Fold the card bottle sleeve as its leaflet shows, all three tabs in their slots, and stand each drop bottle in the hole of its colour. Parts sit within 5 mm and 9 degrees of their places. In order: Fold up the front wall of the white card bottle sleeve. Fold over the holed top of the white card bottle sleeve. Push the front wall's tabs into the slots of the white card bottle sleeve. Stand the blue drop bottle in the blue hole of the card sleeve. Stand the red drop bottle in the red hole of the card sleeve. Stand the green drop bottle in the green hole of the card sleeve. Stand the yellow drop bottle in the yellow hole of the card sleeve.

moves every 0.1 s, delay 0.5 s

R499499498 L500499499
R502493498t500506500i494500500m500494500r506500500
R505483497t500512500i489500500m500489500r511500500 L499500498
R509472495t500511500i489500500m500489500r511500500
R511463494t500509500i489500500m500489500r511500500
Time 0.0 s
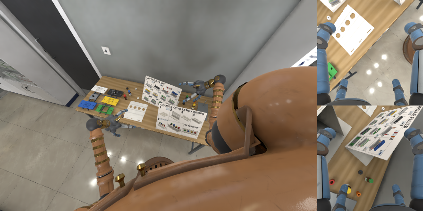C557 R567690406439576522540506591195t500390679i609500679m500609679r391500679e586665293 L423707337527587542593489464195t500610679i610500679m500390679r390500679e439675213 E475557

R513461493t500506500i489500500m500489500r511500500
R512462493t500505500i489500500m500489500r511500500
R510467495t500505500i489500500m500489500r511500500e518490507
R507475496t500507500i489500500m500489500r511500500
R504485497t500508500i489500500m500489500r511500500
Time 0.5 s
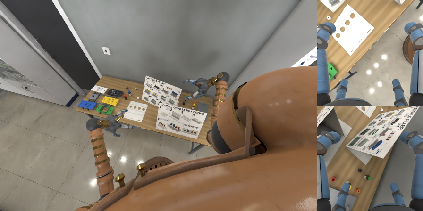C557 R570681405439576522540506591176t500402679i598500679m500598679r402500679e588664294 L423708337527587542593489464195t500610679i610500679m500390679r390500679e439675213 E475557

R501493498t500508500i489500500m500489500r511500500
Rt500508500i489500500m500489500r511500500
Rt500509500i489500500m500489500r511500500
Rt500509500i488500500m500488500r512500500
Rt500509500i488500500m500488500r512500500
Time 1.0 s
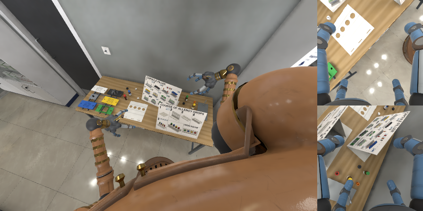C557 R575664403439576522540506591150t500412679i581500679m500581679r419500679e596660298 L423707337527587542593489464195t500610679i610500679m500390679r390500679e439675213 E475557

R500499498t500509500i488500500m500488500r512500500
R500498497t500511500i487500500m500487500r513500500 L500499499
R499498497t500512500i494500500m500494500r506500500
Rt500512500i494500500m500494500r506500500
Rt500513500
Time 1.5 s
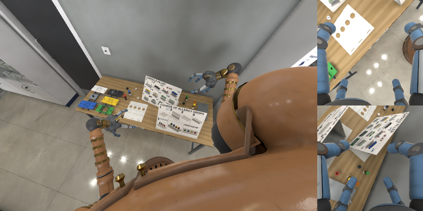C557 R576663403439576522540506591119t500426679i565500679m500565679r435500679e597659298 L423707337527587542593489464195t500610679i610500679m500390679r390500679e439675213 E475557

Rt500504499i491500498m500491498r509500498
Rt500502500i499500500m500499500r501500500
Rt500503500 B503502506
B511508520
B520515536
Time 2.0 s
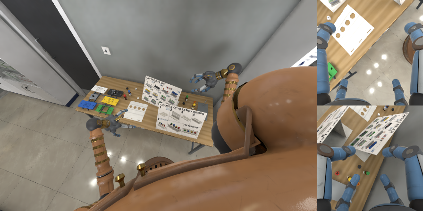C557 R576663402439576522540506591089t500443679i552500679m500552679r448500679e597659298 L423707337527587542593489464195t500610679i610500679m500390679r390500679e439675213 E475557

Ri501500500 B528522550
B533526560
B534528564
B533527562
B529524556
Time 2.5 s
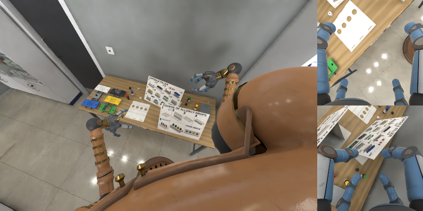C557 R574663403438575522540506591080t500450679i549500679m500549679r451500679e596660297 L422707337526587542593489464195t500610679i610500679m500390679r390500679e437676215 E475557

B523518545
B515512529
B506505512
hold
hold
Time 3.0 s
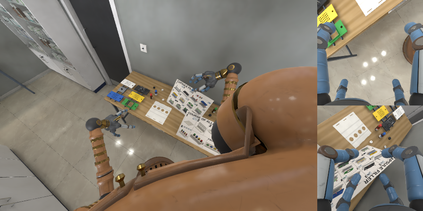C557 R576663402439576522540506591079t500451679i550500679m500549679r451500679e602659293 L424708336527587541593488464195t500610679i610500679m500390679r390500679e442675212 E475557

hold
hold
hold
hold
hold
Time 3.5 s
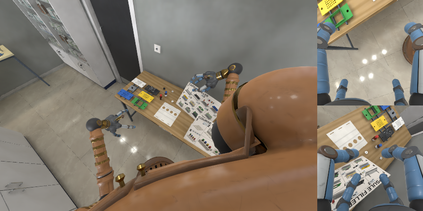C557 R576663402439576522540506591079t500451679i550500679m500549679r451500679e598660298 L424707336527587542593489464195t500610679i610500679m500390679r390500679e439675213 E475557

hold
hold
R495507498498503498500 L509507500503503501500
R489517499496506496500 L519516502505507503500
R484525498494509495500 L528524503508510504500
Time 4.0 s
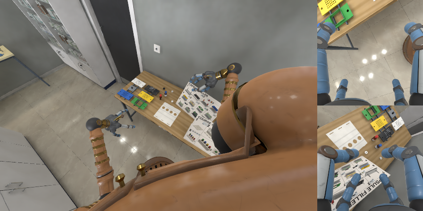C557 R576663402439576522540506591079t500451679i550500679m500549679r451500679e597659298 L423708337527587542593489464195t500610679i610500679m500390679r390500679e439675213 E475557

R483529498492511494500 L534528503510511505500
R482533498491512493500 L539531503511512506500
R481535498491513492500 L541533503511513506500
R481536498491514492500e481508494 L541533504511514506500
R480535499491513492500 L541533504511514506500
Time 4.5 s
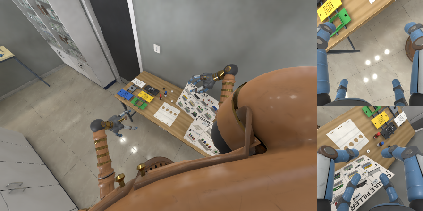C557 R573669402443579522546508588079t500451679i550500679m500549679r451500679e594661297 L429712338527586544590494457195t500610679i610500679m500390679r390500679e439675211 E475557

R480535499491513492500 L541532504512514505500
R480536498491513492500 L541533504512513505500
R480535498492513493500 L540533504511513506500
R480535498492513493500 L541532503511514506500
R480536499491513492500 L540532503512514505500
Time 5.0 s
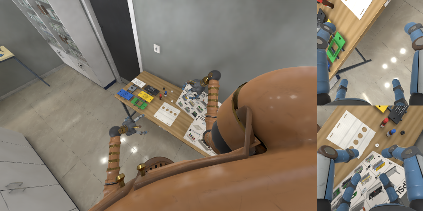C557 R563689402459589519568515572079t500451679i550500679m500550679r450500679e583667294 L451730342530580553576513437195t500610679i610500679m500390679r390500679e441675201 E475557

R481536499491513492500e496499509 L539532504511513505500
R481535499492513492500e498497511 L538531505510512505500
R481535499492512493500 L535528504510512505500
R482533499492512493500 L527522503508509504500
R484529499493511494500 L519515501505506503500
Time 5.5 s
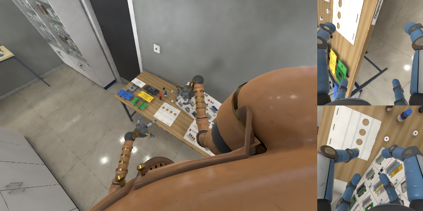C557 R553710402476597510585516550079t500451679i550500679m500550679r450500679e574669293 L474749345536572559554536424195t500610679i610500679m500390679r390500679e441675201 E475557

R487522498495508496500 L510507500503504501500
R491515498497506497500
R495507499499503498500
hold
L500499499
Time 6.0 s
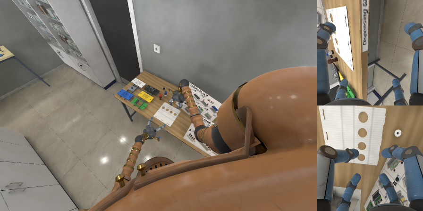C557 R544730401491600497596509525079t500451679i550500679m500550679r451500679e571668300 L493764348542565563534553422195t500610679i610500679m500390679r390500679e441675210 E475557

hold
hold
hold
hold
R499499499 L499498498
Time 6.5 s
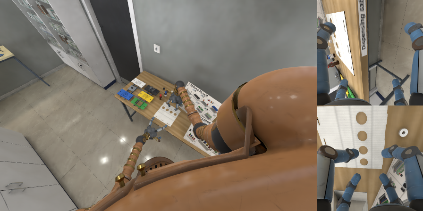C557 R541736401495600493598506518079t500451679i550500679m500550679r450500679e570666305 L494765348544564563532554422195t500610679i610500679m500390679r390500679e441675211 E475557

hold
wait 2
R501507502501503501500 L505504506
R503516506501506502500 L511509514
R505524509502508503500 L514513518
R506529511504510504500 L513515516
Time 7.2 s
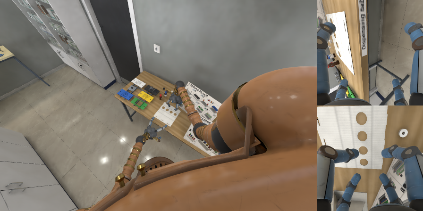C557 R541736401495600493598506518079t500451679i550500679m500550679r451500679e570666305 L494764348544564563532554422195t500610679i610500679m500390679r390500679e441675211 E475557

R505527509504509503500e502499503 L508514510
R504523506503507502500 L503513503
R502517503 L500513499
R500513499502501501500 L500511498
R500509499 L499508498
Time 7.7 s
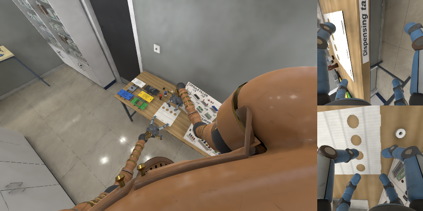C557 R542745405491600496599509508079t500451679i550500679m500550679r450500679e569666306 L499769354544564563533554423195t500610679i610500679m500390679r390500679e443675219 E475557

R500507499 L499506498
Li495504502m496505502
R499502499500500500500 Li494505502m495506502
Li493506503m495507503
Rm501503501 Li493506503m494508503
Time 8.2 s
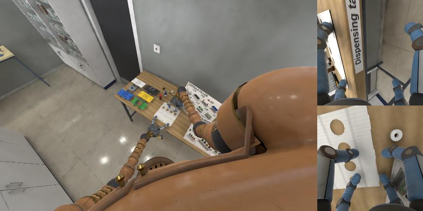C557 R543757408487599500599513500079t500451679i550500679m500550679r450500679e570665307 L501776357544563564533555423195t500610679i613497677m503387677r390500679e444675228 E475557

Rm502503501 Li492507503
R497501496 L499504498i491507503m493509503
R495500494m502504502 L499503498
R495500493 Li491507504m493509504
R495500493 Li491507504
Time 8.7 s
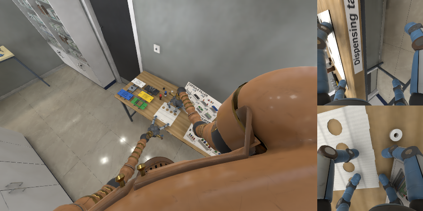C557 R544757409489599500599511499078t500451679i550500679m499548678r450500679e569665308 L501776357544563564533555423195t500610679i613497677m503387677r390500679e444674228 E475557

R495501493 Lm493509504
R497501494 Li490506503
R498500496498499500500m497500501
R498499498496499498500m495500501
R499498499495499496500m494499500 Lm494508502
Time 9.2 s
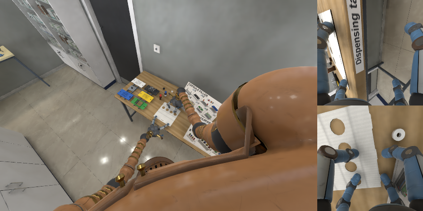C557 R542757407489599501599511500081t500451679i550500679m503551679r450500679e568666306 L501775357544562564533555424195t500610679i612499678m501389678r390500679e444675228 E475557

R498497500494500495500 Li490506503
R498496500493500494500m494498499 Lm494509502
R498496500492500495500m494498499
R499497499495500497500m494497499
Rm494497499
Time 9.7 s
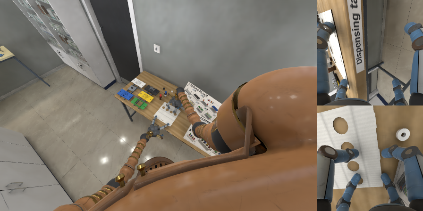C557 R542757406491600497600509501082t500451679i550500679m503552680r450500679e568666307 L501775357544562565533556424195t500610679i611500678m500390679r390500679e444675228 E475557

Li490504504
Rm494497499
Rm494496499 Lm494508503
R499499497499498500500
R500499496499494500500 Li490503503
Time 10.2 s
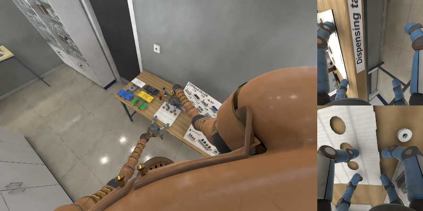C557 R542756406500599486600500502081t500451679i550500679m501551679r450500679e568661317 L501775357545562564533555424195t500610679i610501678m500390679r390500679e444675227 E475557

R500499494500492500500
R500499493500491500500m495496499
R501499494500491500500e504500500
R501500496501491500500m495497499e505500500 Lm495508503
R502500497501490501500m496497499
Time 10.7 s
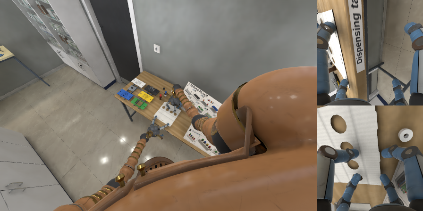C557 R542756406500599486600500505081t500451679i550500679m500551679r450500679e568661317 L501775357545562564533555424195t500610679i610501679m500390679r390500679e444675227 E475557

R503500497501489501500i497498499m498498499 Li491503503
R502500497504490501500i496497499m500499499
R502501496507492501500i494496499m504502501 Li491502503
R500502495509496499500m504503501
R497502494511500497500i493495498
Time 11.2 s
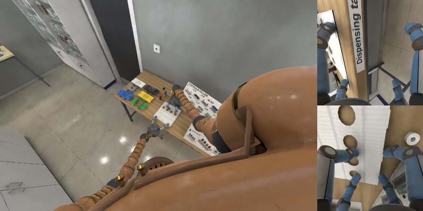C557 R543756404503599487597500523078t500451679i552502679m497548678r450500679e569661316 L501775357545562564533555424195t500610679i609501679m499390679r390500679e444675227 E475557

R495501494510501495500i492495498 Lm496509502
R496499495509500494500i493496498m501501500
R496499495508500494500t500499500
R496499495507501494500i492495498 Lm496509503
R496498495507501494500t500497501
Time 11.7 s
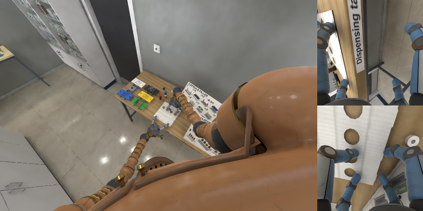C557 R544756404504600499594497534078t500451679i553502680m499548679r450500679e570665307 L501775357545562564533556424195t500610679i610500679m499390679r390500679e444675227 E475557

R495498495507501494500t500497501i491494498
R495498493508500494500t500496501i490494497
R494497491511499494500i489494497
R492495490509499495500t500495502 Lm497509503
R491494489t500494502i488494496 Lm497509504
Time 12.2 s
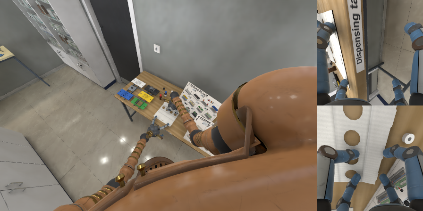C557 R543756402513598514594483531078t500452678i553502680m500550679r450500679e564671295 L501775357545562564533555423195t500610679i610500679m499390678r390500679e444675228 E475557

R492493490497499501500i487492496
R493492491490500504500t500499500i485490496
R494492492486500507500t500502499i486490496
R495493493484500508500e530491534
R493495492483500509500i490492497e528489537 Lm498509503
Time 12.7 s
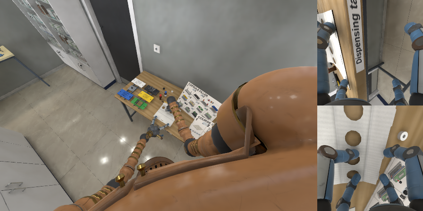C557 R541753400521594528592471526080t500450679i554503680m500550679r450500679e554674282 L501775357545562564533556424195t500610679i610500679m499390678r390500679e444675228 E475557

R492498489483500510500t500501500i490491497e521488534 L500506498497500502500
R490501488486500508500i489490497
R491504489
R492509487i491489498 Li492502503
R492512486 Lm498509502
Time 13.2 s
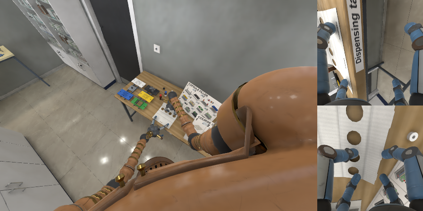C557 R538749396513599508595486529081t500449679i549502678m500550679r450500679e560672290 L501775357544562565533556424195t500610679i609500679m499390679r390500679e444675227 E475557

R492516486i492488500
R493517489i496491501
R495511492i499494501 Lm498510503
R496510492i502495502
R497507495i504496502 Li491503503m499509503
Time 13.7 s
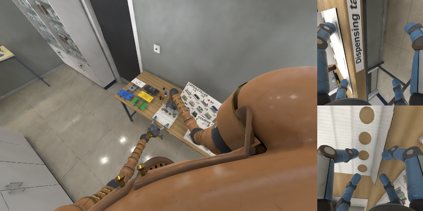C557 R535749393504600496596497529080t500450679i546502675m500550679r450500679e565670298 L501775357544562565534556424195t500610679i610500679m499390679r390500679e444675227 E475557

Ri505500502
R501497502i506502502 Lm499510504
R505488507i508503502
R509484512i508504502
R510488514i505504501
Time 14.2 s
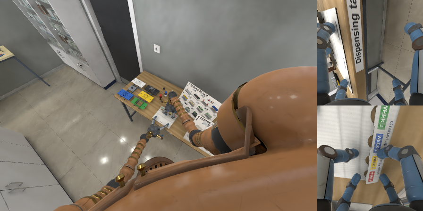C557 R532756388504600493596498529080t500450679i542493677m500550679r450500679e563671295 L501775357545562565533556424195t500610679i610500679m500390678r390500679e444675227 E475557

R510494514501500500500i501504500
R510499513504500498500i500503499
R509505510507501498500i499502499
R506510507511504499500
R503509504510504500500e494506482
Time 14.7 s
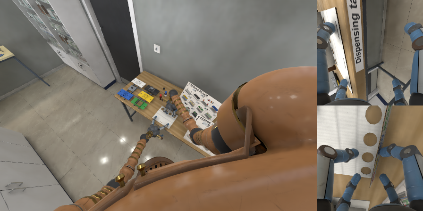C557 R535752391504600493595498530080t500450679i550496679m500550679r450500679e564670298 L501775357544562565534556424195t500610679i610500679m500390679r390500679e444675227 E475557

R500504501e498503491
Re500501498
R500500499501500499500 Li491503504
hold
Lm498510504
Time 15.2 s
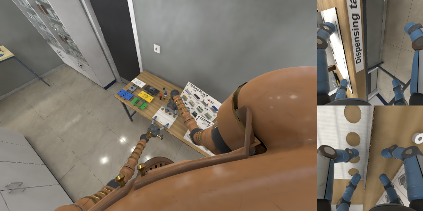C557 R539754398506600504596494526080t500450679i550500679m500550679r450500679e565670297 L501775357544562565534556424195t500610679i610500679m500390679r390500679e444675227 E475557

hold
Li490503503
Lm497510503
R500498498499501500500 L500502498i490503503
R501498496498502500500 L500496498
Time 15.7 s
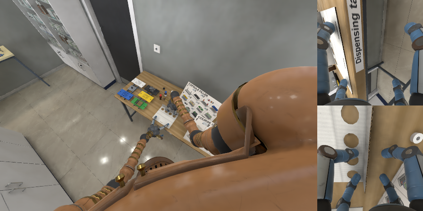C557 R539755398506600507596492525080t500450679i550500679m500550679r450500679e564671294 L501775357544562565534556424195t500610679i611500679m501390679r390500679e444675227 E475557

R501497495498501501500 L498494496i490503503m497509503
R498496494498499501500 L495494493i493502502
R497496493497498500500 L492496489499501501500m499504501
R496496492497498499500 L489499485499502501500i499500500m500501500
R495495493497498499500 L492504489i501499499m501499499
R494495492497498499500 L497509495i503499499m501497499
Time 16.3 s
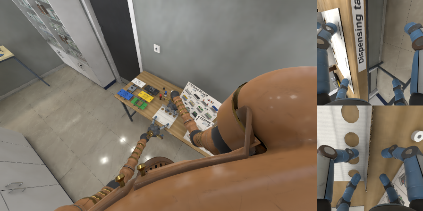C557 R540754397506600505597493524080t500450679i550500679m500550679r450500679e564671294 L501773356544563564533555423195t500610679i606501680m499394680r390500679e444675226 E475557

R494496491497499499500 L499512498500500500500i503500499m501497499
R493496489497500500500 L500514498i501501500m499498500
R491496488497500502500 L500513498i499503500m497500500
R490497486495500503500
R489501485496500502500 Li495506502
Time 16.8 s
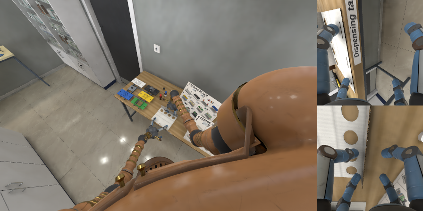C557 R538752394506600500596494527080t500450679i550500679m500550679r450500679e564671295 L497773352544564562531554422194t500610679i605501680m499395680r390500679e443675220 E475557

R490505486 Li495507503m493505502
R491508487 Li494508503m492506502
R493510489e498501495 Li493509503m491506503
R494511492 Li493510503m491506503
R496511494 Li493510503m490507503
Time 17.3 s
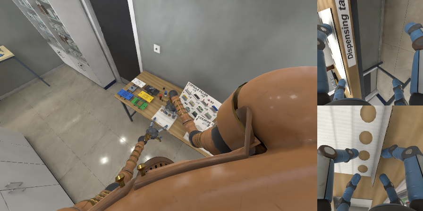C557 R533751388504600493596498528080t500450679i550500679m500550679r450500679e562671294 L497776352545562564532556423195t500610679i612494677m506388677r390500679e443675223 E475557

R497508496i499497501 Li492511503m489507503
R499503497 Li492512503m488507503
R503494502 Li492513503m487507503
R507485508i499496501 Li492514503m486507502
R510484513499500500500 Li492515503m486507502
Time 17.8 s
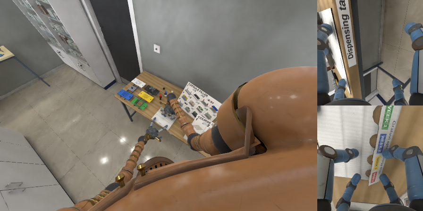C557 R530755383504600493596498528080t500450679i550502678m500550679r450500679e560672290 L497776352545562564532556423195t500610679i612495678m505388678r390500679e443675223 E475557

R510489514i500499500 Li492515503m485507502
R510495513502500499500i500501500 Li492516503m485507502
R509501512504500498500i500502499 Li492516502
R508507509508502498500 Li492516502m485507501
R505511507512504499500 Lm485506501
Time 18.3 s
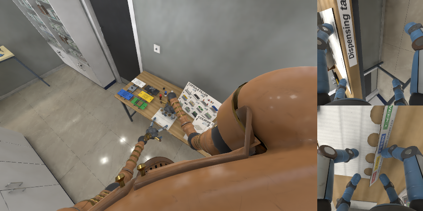C557 R531753385504600493596498528080t500450679i549499679m500550679r450500679e560672291 L498775352545562564532556424195t500610679i611496678m503390679r390500679e443675223 E475557

R502508503509503500500 Li492516502m485506501
Lm485506501
hold
R500499499501500499500 Li492516501m485506501
Lm485506502
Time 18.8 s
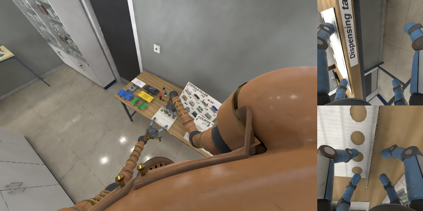C557 R536753392506600501597494526080t500450679i549500679m500550679r450500679e563671293 L498775352546561564532556424195t500610679i610499679m501391679r390500679e443675222 E475557

R499499499
L499510496m485506502
L499504496i493516502
L499496496
L498492496i493513502
